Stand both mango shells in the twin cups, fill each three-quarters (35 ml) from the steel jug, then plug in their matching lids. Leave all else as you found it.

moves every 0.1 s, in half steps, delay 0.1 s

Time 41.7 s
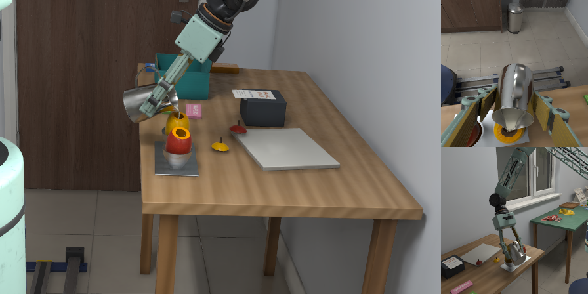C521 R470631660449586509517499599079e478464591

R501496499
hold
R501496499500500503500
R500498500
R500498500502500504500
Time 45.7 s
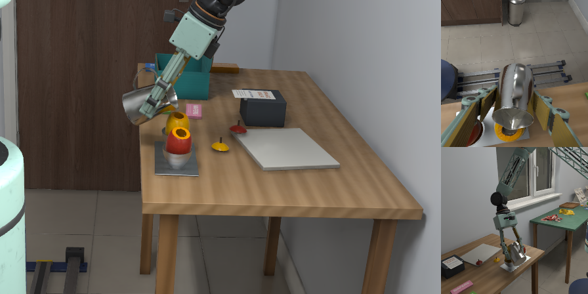C521 R470632659455589508517499599079e474461591

hold
hold
R493480502500500500500
R490460499500502497500
R505436486498508493500
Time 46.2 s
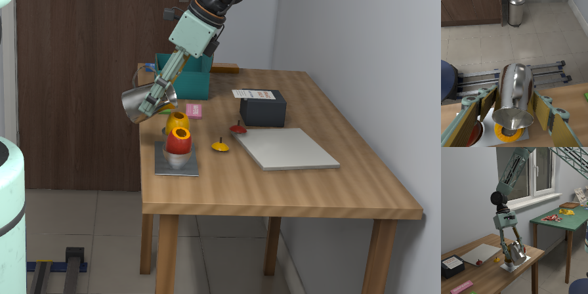C521 R469630660456589508517499599079e473460591

R529426472497516486500
R553430462492522479500
R565446457486526471500
R570464458483526465500
R567472461482524464500
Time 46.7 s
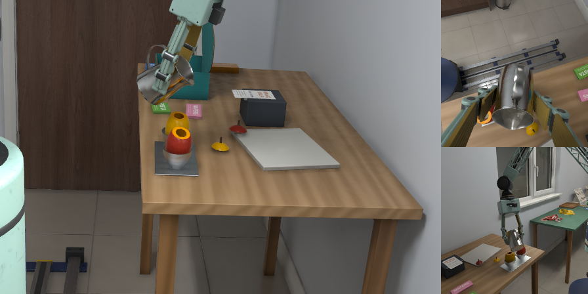C521 R481614651475596511535499594079e467442578

R561480467481522465500
R559486470479522467500
R559490470478520468500
R560492469476520467500
R563496466475522465500
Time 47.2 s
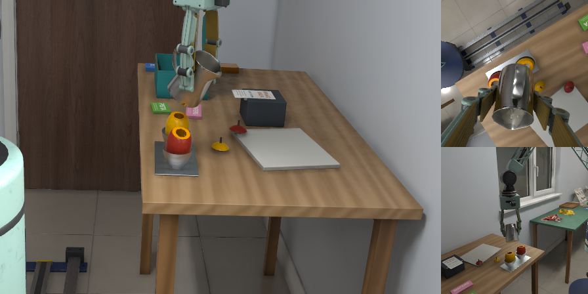C521 R497609642504600497554500584079e459436574

R567500464473524464500
R572504461472526465500
R578508458469528468500
R585514456469528471500
R589522452471530473500
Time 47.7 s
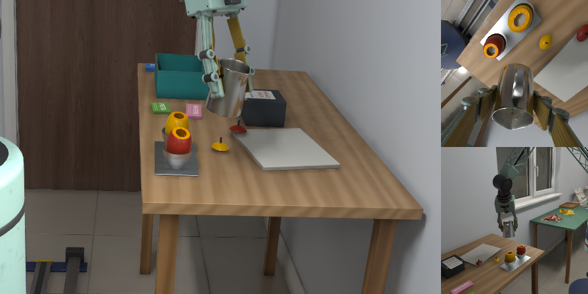C521 R516610632526592470573502569079e459444583

R593532448478534479500
R595540446487534488500
R592548446496534496500
R589554449500536497500
R583564452500536497500
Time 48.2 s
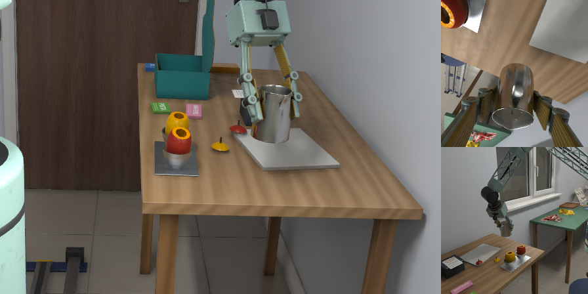C521 R541620618522583449591501541079e477463591

R575570458500532497500
R560570466500524497500
R545562476500514497500
R526552486501506496500
R511542494
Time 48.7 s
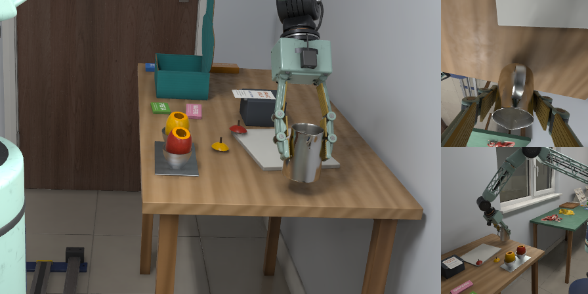C521 R557638609509583444598501518079e498483590

R501530499
R500522500
R500514500501500501500
R500510500
hold
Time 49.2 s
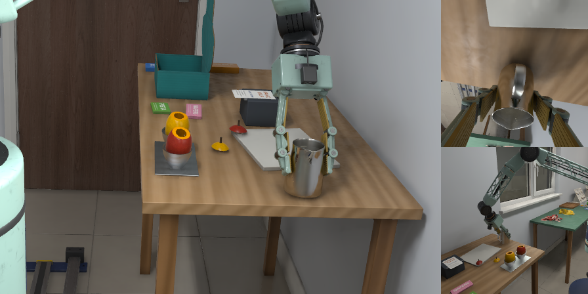C521 R558645609510583445598500518079e500488592

hold
R499498501
hold
hold
hold
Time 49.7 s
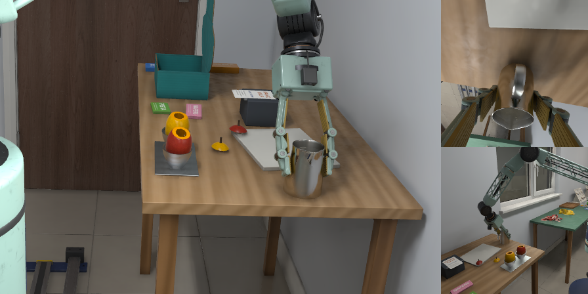C521 R558646609510583445598501518079e501489592

hold
hold
R500500500500500500525
hold
hold
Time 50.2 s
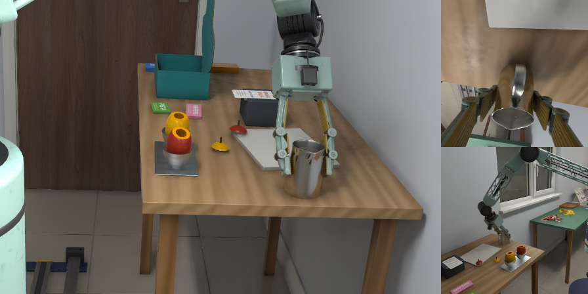C521 R558646609510583445598501518079e501489592

hold
hold
hold
hold
hold
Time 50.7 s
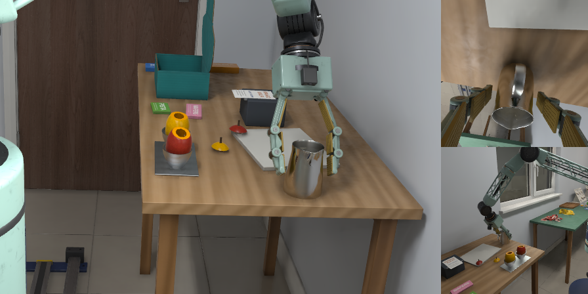C521 R558646609510583445598501518104e501489592

R499476510
R495450523500498497500
R491420536507490484500
R484410540510482471494
R470416529516476466500
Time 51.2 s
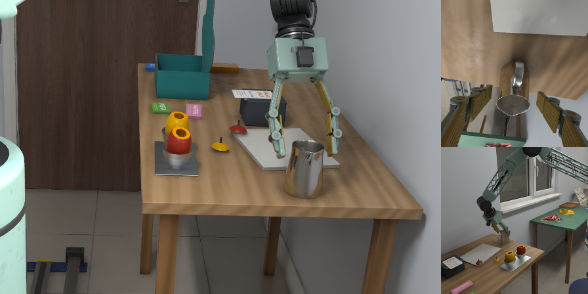C521 R557634614518584448597493522104e496481591

R460436520520470467500
R452448510523468472500
R442456512528470482493
R437466515532472492500
R435472516534476499494
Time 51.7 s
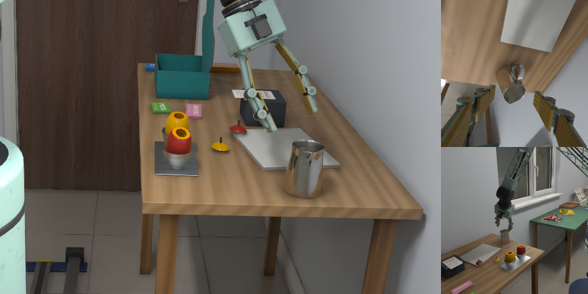C521 R545619619550584477583462541091e472452584

R440482523533480509500
R444496530532484516500
R451502534532486519500
R450514544533486529494
R451530558538488544500
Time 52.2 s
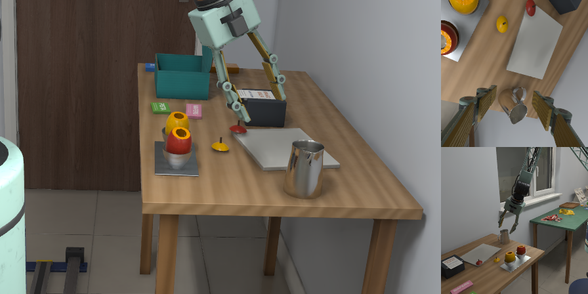C521 R529616627544589511579456543082e465436572

R464538565538490547493
R483528550528494535500
R492518529518496525500
R499514521512496519500
R502516521510496518500
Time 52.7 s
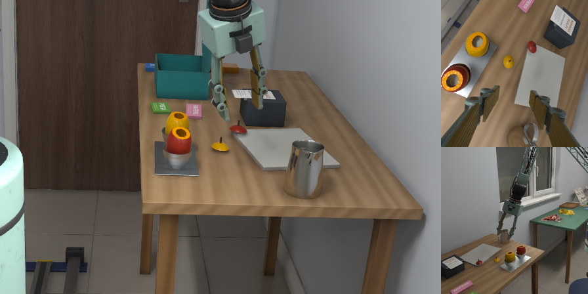C521 R521623638516593533587471539072e475438568

R501514523510498518500
R501512523510498515500
R502512524510498515500
R502514524510498515495
R500522535511494521500
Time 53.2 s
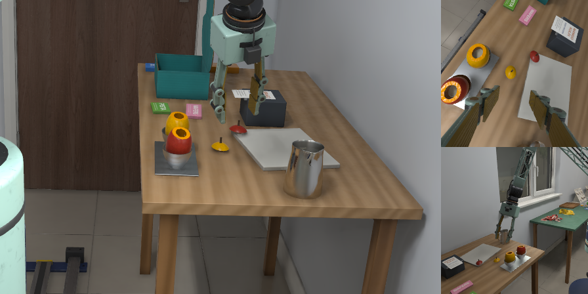C521 R519627644502592540590481539072e483444568

R496534551511490527500
R495544555505488530500
R494540550505488524500
R493534543505490515500
R492524531503494508500
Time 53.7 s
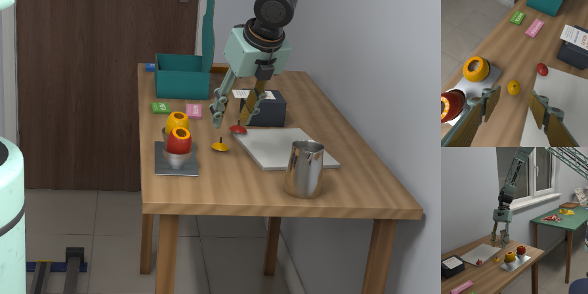C521 R517636656479589542588499547067e494458574

R495514523
hold
R502502504
hold
hold
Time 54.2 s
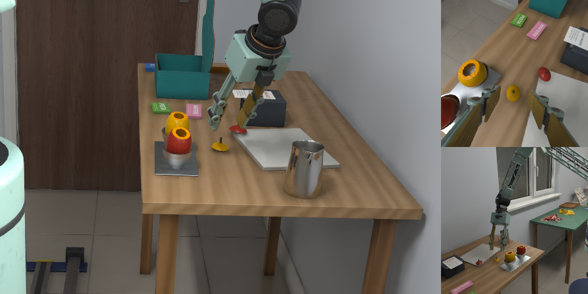C521 R516639659476588542587501549067e496463577

R496520507501500499495
R490538513500500500489
R488554522
R487552523500502500490
R489544520
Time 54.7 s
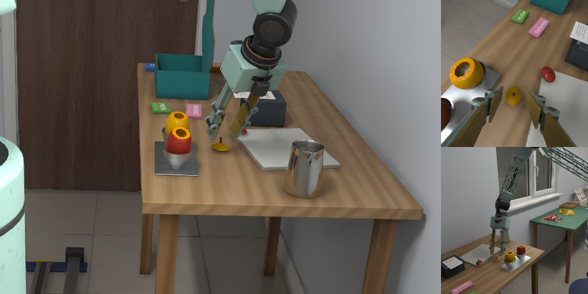C521 R514647662476588542587501549053e497469581

R492532514501500499500
R496520510
R496512507
R499506504
hold
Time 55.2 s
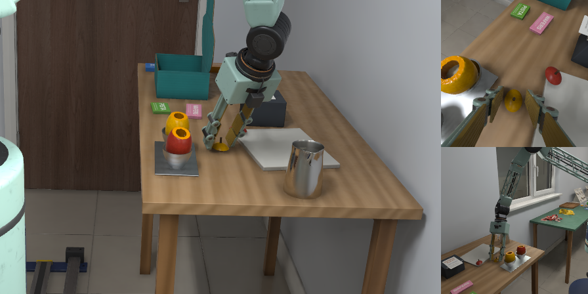C521 R512654666476588542587500548053e497475586

hold
R500500500500500500486
hold
hold
hold
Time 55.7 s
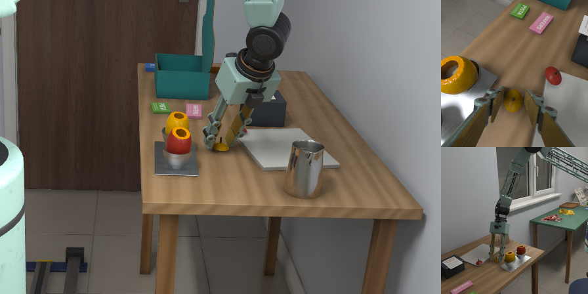C521 R512654666476588542587500548044e497476586

hold
hold
R499474499503502500500
R497446497503506500500
R486414492506518503500
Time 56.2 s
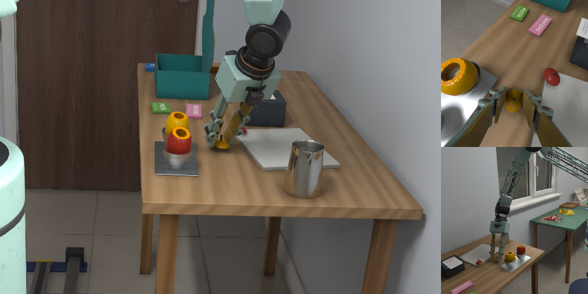C521 R512650666477587543588500547039e497474586

R470398488510530507500
R451392482512538508500
R440394476510538507500
R426422471506534508500
R414450466500530508500
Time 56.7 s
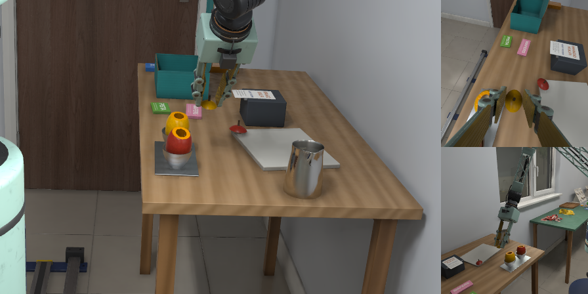C521 R501624661489582556598501519039e484450574

R424490473497522509500
R447522483496512507500
R474536495495504506500
R489528500496500504500
R496514499
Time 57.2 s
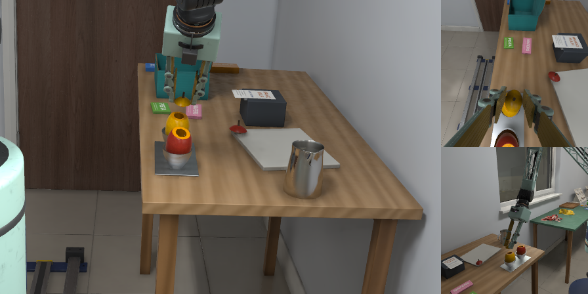C521 R487624656493582556600506503039e472442574

R500506500
hold
hold
R499512501496504502500
R496520504494506500500
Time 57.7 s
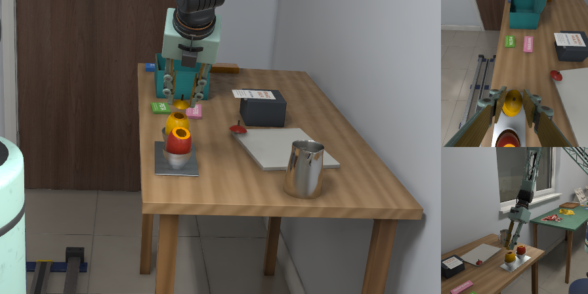C521 R487625655493583556600507503039e473444575

R496522504496506499500
R499518501
R499514501
R499512501
R499510499
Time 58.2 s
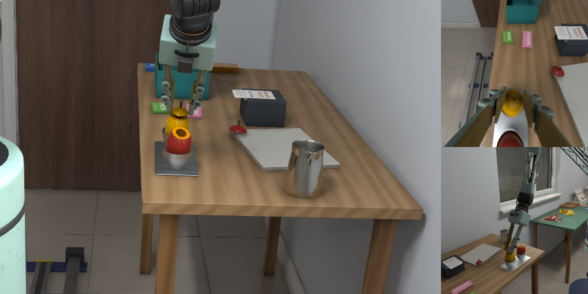C521 R486630656494584554600507500039e472447579

R500508500
hold
hold
hold
R500502500500500500511
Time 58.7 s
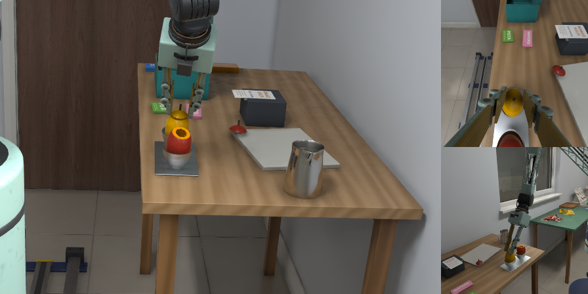C521 R486632656495584554600507500039e472448580

hold
hold
hold
R500498500500500500496
R501490499
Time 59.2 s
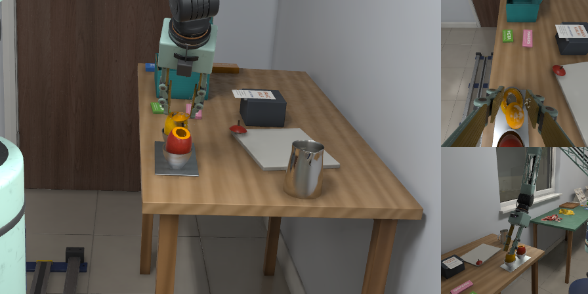C521 R486632656495584554600507500051e472448580

R501484499499500499481
R501484499
R500490500
R500496500
hold
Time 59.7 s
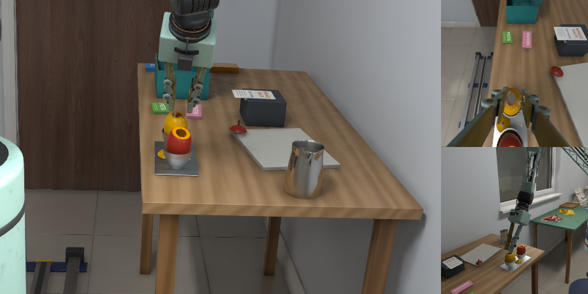C521 R486629656495585553600506500032e471445578

hold
R500500500501500501492
R500498500
R500498500500500500500
hold
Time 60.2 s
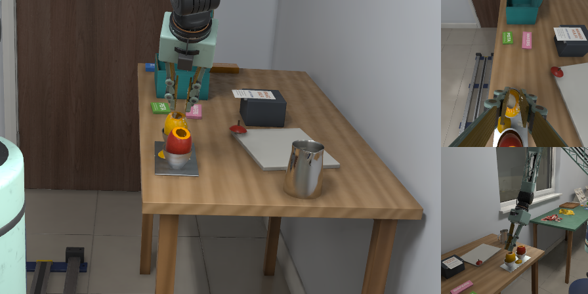C521 R486628656495584554600506500024e471445578

hold
hold
hold
hold
hold
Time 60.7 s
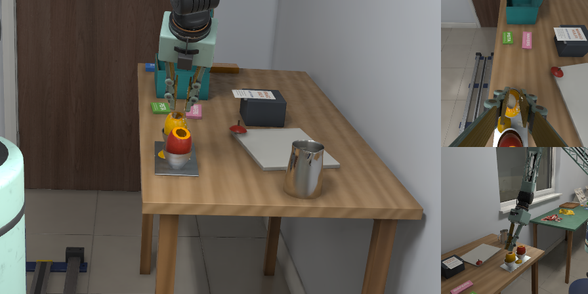C521 R486628656495584553600506500024e471445578

hold
hold
hold
hold
hold
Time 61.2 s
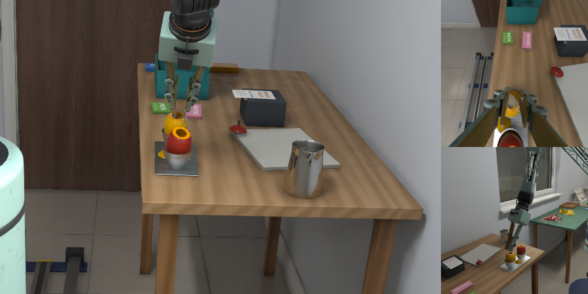C521 R486628656495584553600506500024e471445578

hold
hold
hold
hold
hold
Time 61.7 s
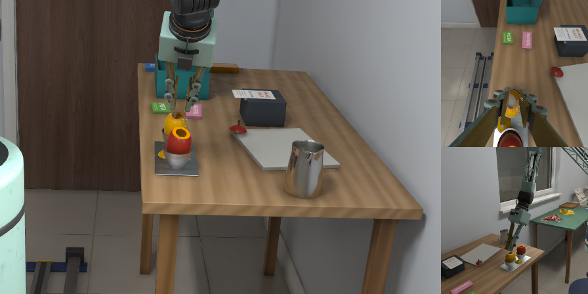C521 R486628656495584553600506500024e471445578

hold
hold
hold
hold
hold
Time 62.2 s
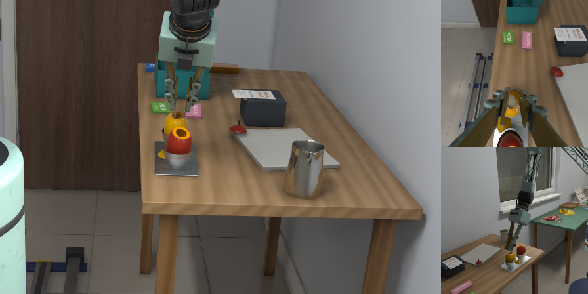C521 R486628656495584553600506500024e471445578

hold
hold
hold
hold
hold
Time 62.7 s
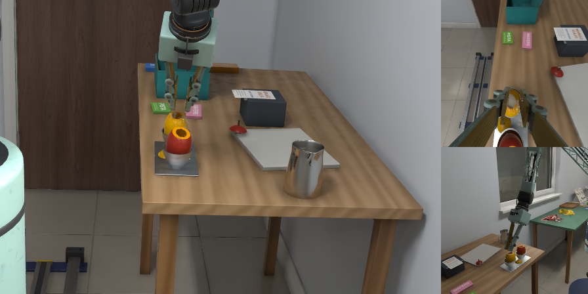C521 R486628656495584553600506500024e471445578

hold
hold
hold
hold
hold
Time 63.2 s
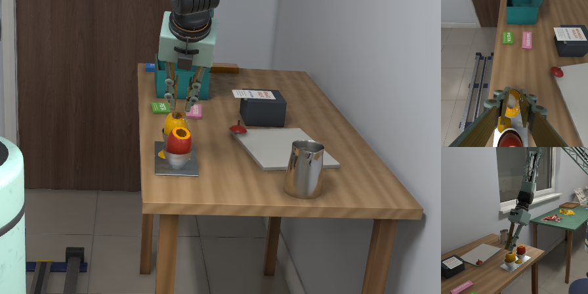C521 R486628656495584553600506500024e471445578

hold
hold
hold
hold
hold
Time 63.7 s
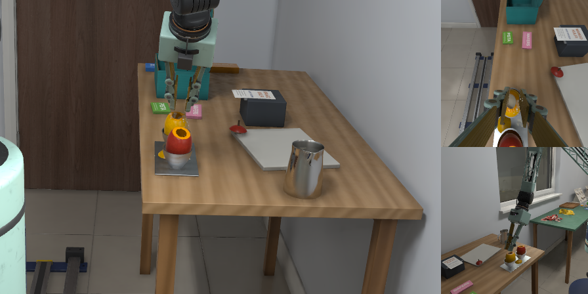C521 R486628656495584553600506500024e471445578

hold
hold
hold
hold
hold
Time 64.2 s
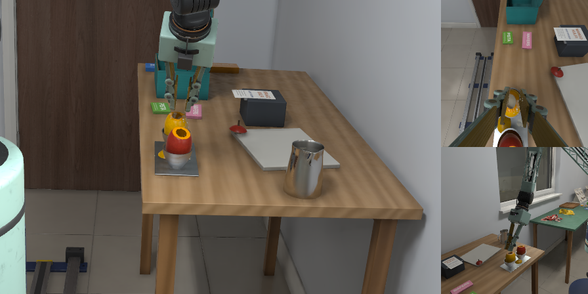C521 R486628656495584553600506500024e471445578

hold
hold
hold
hold
hold
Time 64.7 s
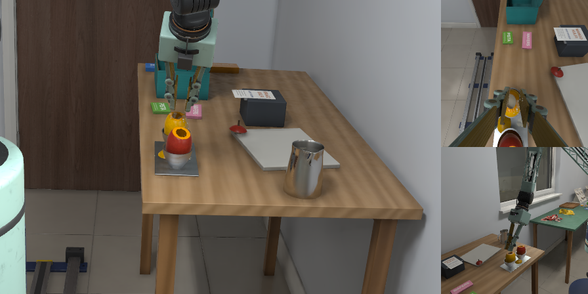C521 R486628656495584553600506500024e471445578

hold
hold
hold
hold
hold
